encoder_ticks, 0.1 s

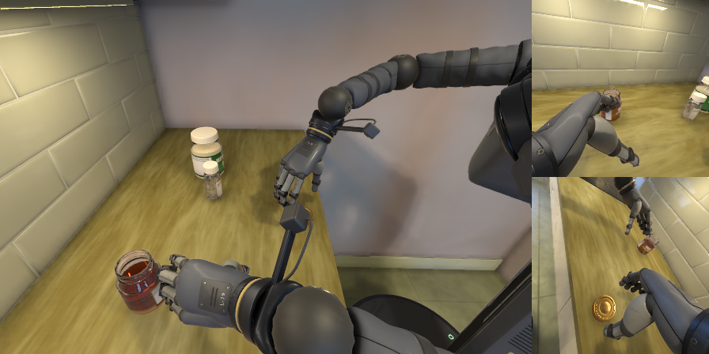R joints 80 -11 -93 80 79 -50 2, 382 271 70, 0 0 -100, 0 100 0, 81, tips 15 -1 124, 21 95 126, 4 95 125, -13 95 122, -27 94 108. L joints -40 30 59 117 74 -47 25, 355 549 97, 61 -37 -70, -67 -72 -20, 96, tips 15 10 124, 21 -104 125, 4 -104 125, -13 -105 122, -28 -103 103. Torso joints 754. Camera 113 664 450, 58 -58 -57, -70 -71 1
2953,1925,987,2959,2948,1479,2067,81,15,-1,124,21,95,126,4,95,125,-13,95,122,-27,94,108,1597,2387,2715,3377,2891,1513,2333,96,15,10,124,21,-104,125,4,-104,125,-13,-105,122,-28,-103,103,754

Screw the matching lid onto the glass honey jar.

2953,1925,987,2959,2948,1479,2067,81,15,-2,124,21,95,126,4,95,125,-13,95,122,-28,96,106,1627,2377,2729,3346,2851,1522,2418,96,15,10,124,22,-104,125,4,-104,125,-12,-104,122,-28,-103,103,754
